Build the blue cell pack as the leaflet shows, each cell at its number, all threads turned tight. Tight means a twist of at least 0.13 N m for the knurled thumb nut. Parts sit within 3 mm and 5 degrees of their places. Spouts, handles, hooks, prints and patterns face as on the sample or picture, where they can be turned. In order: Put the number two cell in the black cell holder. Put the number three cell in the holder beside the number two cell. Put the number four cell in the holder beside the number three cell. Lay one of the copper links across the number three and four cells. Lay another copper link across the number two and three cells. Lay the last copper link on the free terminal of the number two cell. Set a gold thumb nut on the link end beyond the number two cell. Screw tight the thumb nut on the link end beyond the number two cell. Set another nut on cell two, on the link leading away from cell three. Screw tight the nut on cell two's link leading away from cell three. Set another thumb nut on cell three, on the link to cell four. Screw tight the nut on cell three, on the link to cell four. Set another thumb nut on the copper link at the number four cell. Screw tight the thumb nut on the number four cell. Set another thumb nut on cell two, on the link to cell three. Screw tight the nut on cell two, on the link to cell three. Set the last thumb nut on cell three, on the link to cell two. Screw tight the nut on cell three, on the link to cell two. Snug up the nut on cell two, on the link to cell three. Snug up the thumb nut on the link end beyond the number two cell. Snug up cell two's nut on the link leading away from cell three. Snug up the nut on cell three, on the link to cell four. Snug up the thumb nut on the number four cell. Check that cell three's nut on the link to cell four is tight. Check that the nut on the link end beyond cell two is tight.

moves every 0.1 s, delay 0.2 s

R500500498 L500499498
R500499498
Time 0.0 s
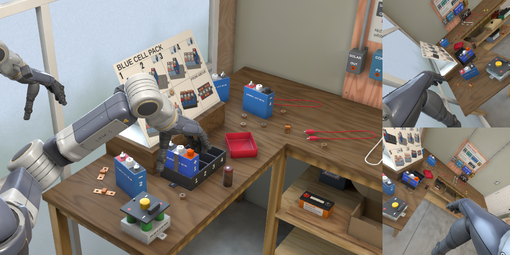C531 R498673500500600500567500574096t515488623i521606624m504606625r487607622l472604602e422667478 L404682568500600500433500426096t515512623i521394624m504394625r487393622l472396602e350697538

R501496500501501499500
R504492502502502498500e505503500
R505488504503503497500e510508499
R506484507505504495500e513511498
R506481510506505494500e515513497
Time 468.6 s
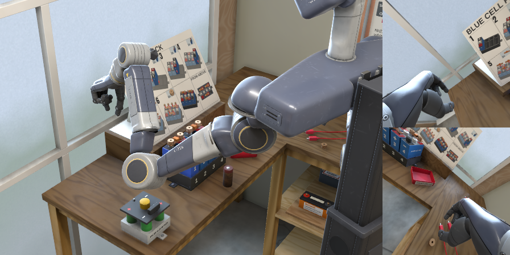C531 R622743658499600500420500560017t515525624i515569626m507544575r490540566l479539559e633732583 L448690584500600500579501438014t515474625i515433625m506456574r490460566l478461559e477696515

R506521500501500499500
R501511499
R500504499
hold
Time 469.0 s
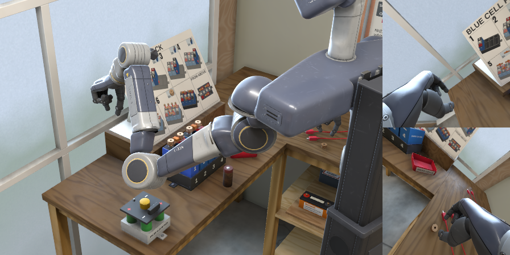C531 R629755660500600500420500560017t515525624i515569626m507544575r490540566l479539559e632733580 L448690584500600500579501438014t515474625i515433625m506456574r490460566l478461559e477696515

hold
hold
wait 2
R501505499
R501512498
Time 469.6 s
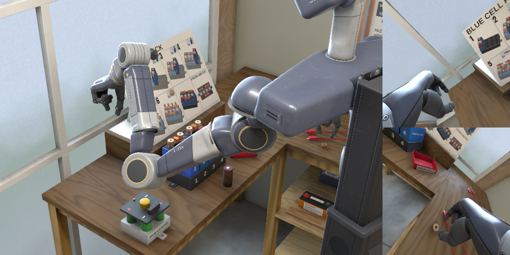C531 R629756660500600501420500560017t515525624i515569626m507544575r490540566l479539559e632733579 L448690584500600500579501438014t515474625i515433625m506456574r490460566l478461559e477696515

R500518498499501500500
R500519498
R500517499
R501513499
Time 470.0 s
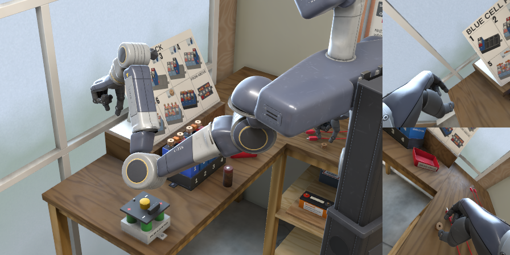C531 R629762659500600500420500560017t515525624i515569626m507544575r490540566l479539559e631733578 L448690584500600500579501438014t515474625i515433625m506456574r490460566l478461559e477696515

R501509499
R501505500
R501502500
hold
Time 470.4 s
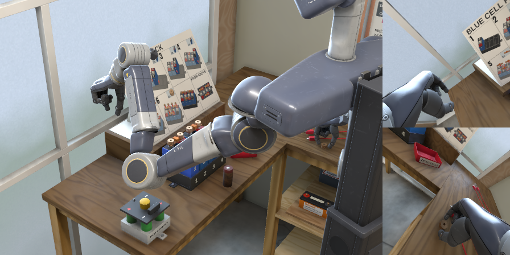C531 R629767659500600499420500560017t515525624i515569626m507544575r490540566l479539559e630733576 L448690584500600500579501438014t515474625i515433625m506456574r490460566l478461559e477696515

R500500499
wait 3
Rt500504500i500494500
hold
Rt500504500i500493499
Rt500504500i501493499
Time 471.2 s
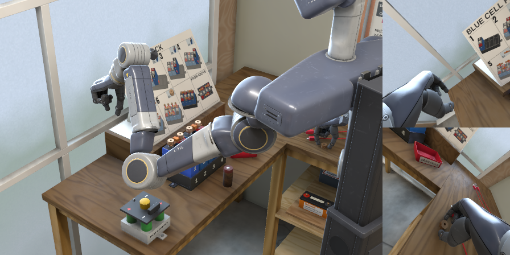C531 R629768659500600500420500560016t515526624i515569626m507544575r490540566l479539559e630733576 L448690584500600500579501438014t515474625i515433625m506456574r490460566l478461559e477696515

Rt500504500i501494500
Rt500500499i500499500
Rt500505498i500496498m500500499r500500499
Rt501509497i501492496m500500497r500500497l500500497
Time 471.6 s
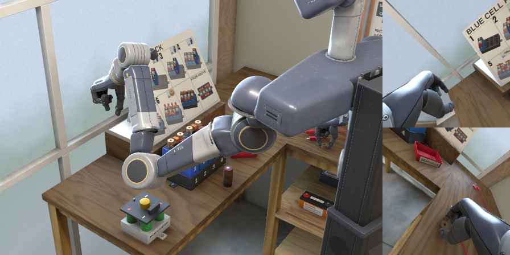C531 R629768659500600500420500560009t515529625i516562626m507544575r490540566l479539559e630733576 L448690584500600500579501438014t515474625i515433625m506456574r490460566l478461559e477696515

Rt501511497i502490496l501500497
Rm500500497r500500497
Ri501491498m500500497r500500497l501501498
Rm500500497l501500498
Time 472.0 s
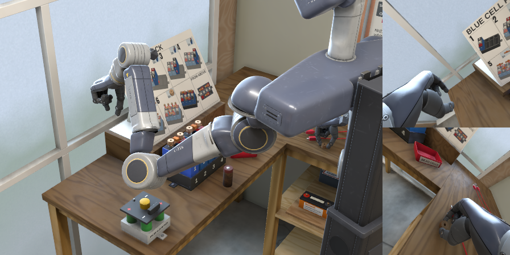C531 R629768659500600500420500560007t515530624i516561625m507544573r490540564l479539558e630733576 L448690584500600500579501438014t515474625i515433625m506456574r490460566l478461559e477696515

Rm500500497r500500497l500500498
Rm500500497r500500497l500500498
hold
R501498499m500500497r500501497l500501498
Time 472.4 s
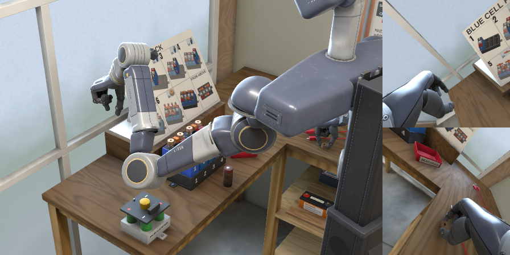C531 R629768659500600500420500560007t516531624i516561625m507544569r490540561l479540555e630733576 L448690584500600500579501438014t515474625i515433625m506456574r490460566l478461559e477696515

R501494499
R501490500m500500497l500501498
R500485500
R499477499m500501498r500501499l500501499
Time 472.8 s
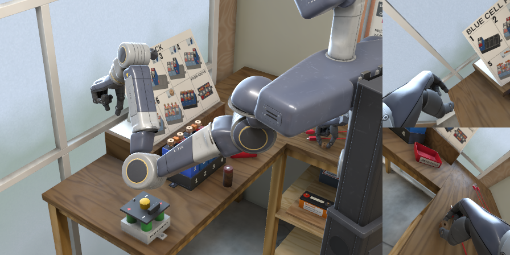C531 R629767659500600500420500560007t516531624i515561625m507544566r490541558l478540552e630733576 L448690584500600500579501438014t515474625i515433625m506456574r490460566l478461559e477696515

R498468497
R493461494
R485455489r499502499
R476456483
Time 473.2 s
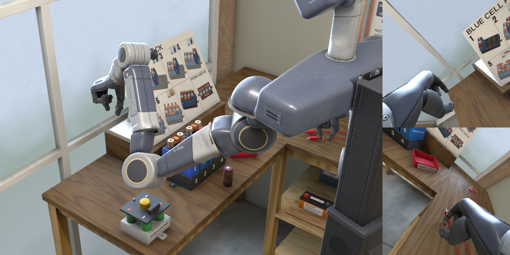C531 R629759659500600500420500560007t516531624i515561625m507545564r490541557l478541551e631733578 L448690584500600500579501438014t515474625i515433625m506456574r490460566l478461559e477696515

R468463478
R463472475
R459479472
R457485471500499501500
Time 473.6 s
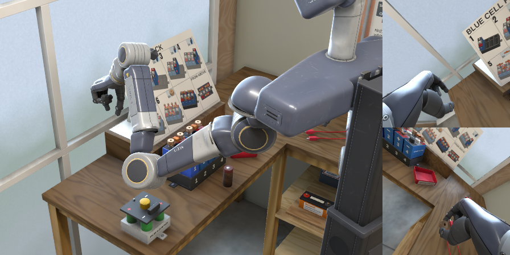C531 R619739652501600500420500561008t516531624i515561625m507545563r490543556l478542551e631733579 L448690584500600500579501438014t515474625i515433625m506456574r490460566l478461559e477696515

R456489471
R454490472
R453491474
R452491477
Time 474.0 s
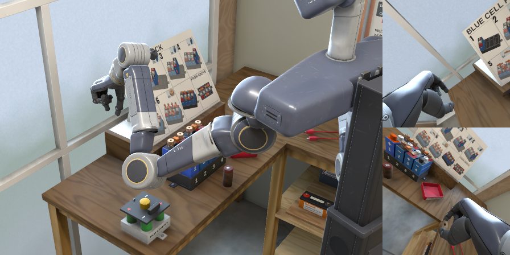C531 R600732640500600500420500560008t516531624i515561625m507545563r490543556l478542551e628734573 L448690584500600500579501438014t515474625i515433625m506456574r490460566l478461559e477696515

R451491480
R451490482e503499529
R450491485
R449491488
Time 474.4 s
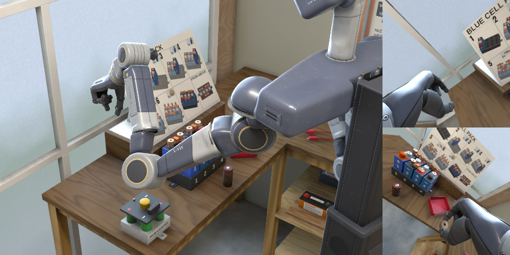C531 R579728630500600500420500560008t516531624i515561625m507545563r490543556l478542551e629733574 L448690584500600500579501438014t515474625i515433625m506456574r490460566l478461559e477696515

R448490490
R448491491
R447492493
R447494494
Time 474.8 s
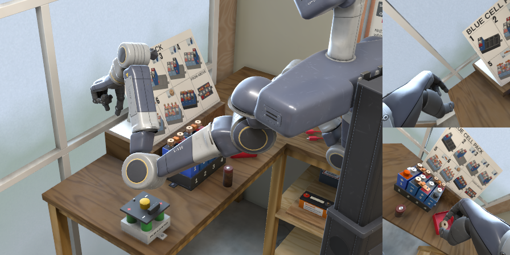C531 R556724624501600500420500560008t516531624i515561625m507545563r490543556l478542551e625731593 L448690584500600500579501438014t515474625i515433625m506456574r490460566l478461559e477696515

R447497495
R453503496
R462512497
R475517498e493497501
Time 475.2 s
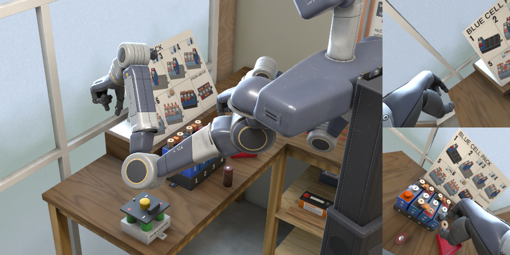C531 R532722621501600500420500560008t516531624i515561625m507545563r490543556l478542551e610723607 L447690584500600500579501438014t515474625i515433625m506456574r490460566l478461559e477696515

R489517499
R499512500
hold
R502501501
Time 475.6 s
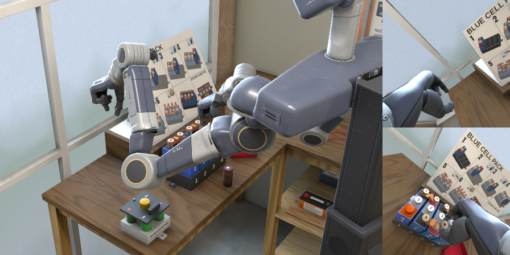C531 R520728620501600500420500560008t516531624i515561625m507545563r490543556l478542551e605721608 L447690584500600500579501438014t515474625i515433625m506456574r490460566l478461559e477696515

hold
hold
Rt500509498i502490496
hold
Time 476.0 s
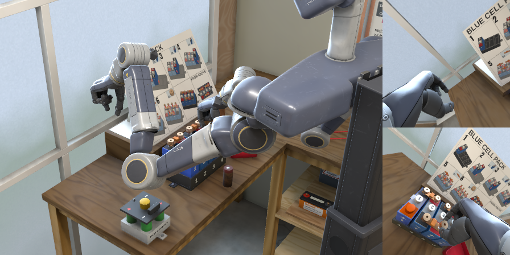C531 R520729620500600500420500560008t516531624i515561625m507545563r490543556l478542551e606722607 L448690584500600500579501438014t515474625i515433625m506456574r490460566l478461559e477696515

hold
hold
R502501500
R502503500
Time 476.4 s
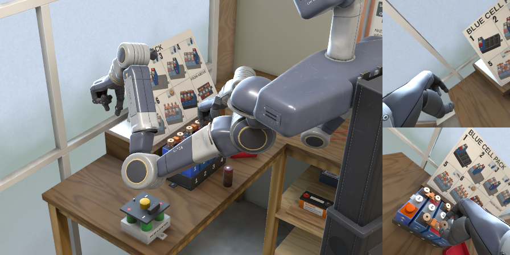C531 R520729620500600500420500560008t515530624i516560624m507545563r490543556l478542551e606722607 L447690584500600500579501438014t515474625i515433625m506456574r490460566l478461559e477696515

R502505500
R502506500
R501507500
R501507499
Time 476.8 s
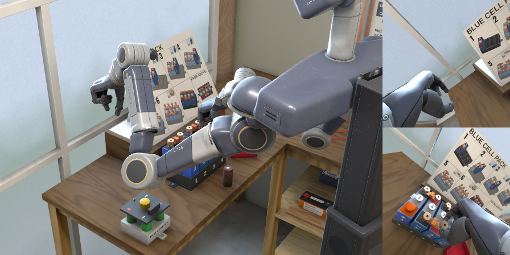C531 R520731620500600500420500560008t515530624i516560624m507545563r490543556l478542551e607722607 L447690584500600500579501438014t515474625i515433625m506456574r490460566l478461559e477696515

R502505499
R502504500
hold
hold
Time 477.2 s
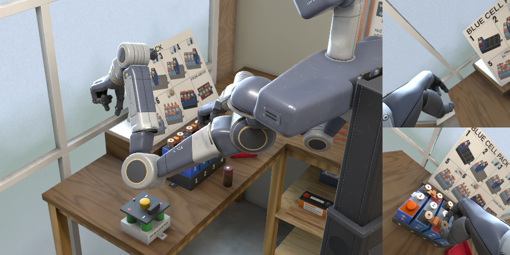C531 R520733620500600500420500560008t515530624i516560624m507545563r490543556l478542551e608723605 L447690584500600500579501438014t515474625i515433625m506456574r490460566l478461559e477696515

hold
Rt501511497m500500501
Rt500500499i500500499m500500502r500499501l500500501
Rt500495500i501505500m500500503r500499502l500499502
Rt496495500i503504500r500499503
Rt491498500i509500500m500500502l501499502
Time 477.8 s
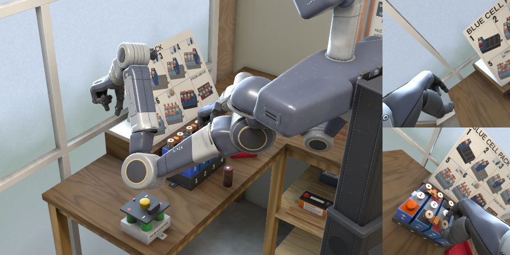C531 R520734620500600500420500560008t515531624i516562624m507545564r490543556l478542551e609723605 L447690584500600500579501438014t515474625i515433625m506456574r490460566l478461559e477696515

Rt487504500i512496500m500500502r500500502l501500502
Rt488507500i511493500
Rt495508500i505492499m500500502r500500501
Rt503510499i498490498r500500501l500500501
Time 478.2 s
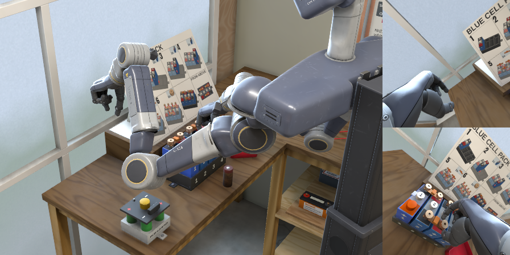C531 R520734620500600500420500560010t505529624i526563625m507545567r490542559l478541554e609724605 L447690584500600500579501438014t515474625i515433625m506456574r490460566l478461559e477696515

R501500498t509512499i493486496
Rt512508500r500500501
Ri495491497m500500501
Rt510506499i495492497l501500501
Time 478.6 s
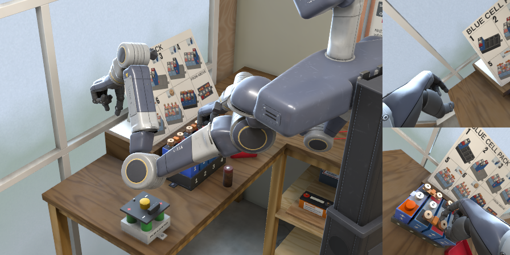C531 R520734621500600500420500560000t504537624i527556624m507545569r490542560l478541555e609723605 L447690584500600500579501438014t515474625i515433625m506456574r490460566l478461559e477696515

Rt510506498i494492496
Rt511507497i494491496
Rt512508497i495491496
Rt512510497i496490496
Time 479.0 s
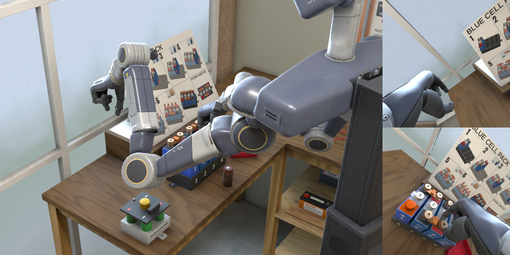C531 R520734621500600500420500560002t506535624i524558625m507545570r490542561l478541556e609723605 L447690584500600500579501438014t515474625i515433625m506456574r490460566l478461559e477696515

Rt511511496i496489495
Rt510512496r500500501
Rt505499500i497500500
Rt504497500i499502500
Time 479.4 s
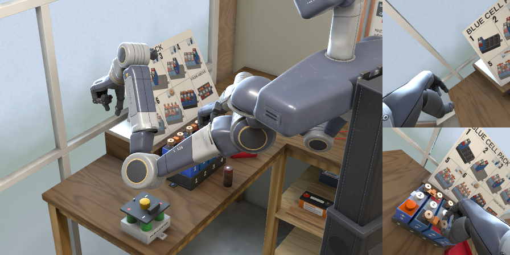C531 R520734621500600500420500560006t512532624i517561625m507545570r490542561l479541556e609723605 L448690584500600500579501438014t515474625i515433625m506456574r490460566l478461559e477696515

Rt502495500i499505500
Rt499496499i501503499
Rt493498500i506501500
Rt488503500i512497500
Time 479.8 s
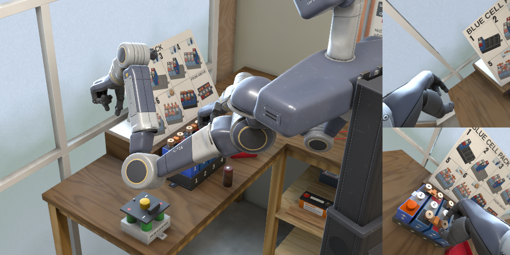C531 R520734620500600500420500560012t516528624i515564625m507545570r490542562l479541556e609723605 L447690584500600500579501438014t515474625i515433625m506456574r490460566l478461559e477696515

Rt486506500i513494500
Rt491508500i509493500
Rt499509500i501491499
Rt507512499i495487497
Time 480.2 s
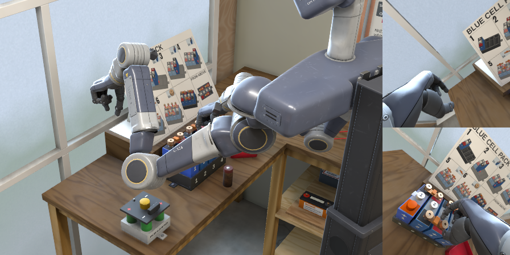C531 R520734620500600500420500560008t503530624i528562625m507545570r490542562l479541556e609723605 L447690584500600500579501438014t515474625i515433625m506456574r490460566l478461559e477696515

Rt510512498i492485495
Rt511507499i494489496
Ri495492497
Rt511506498i495492496
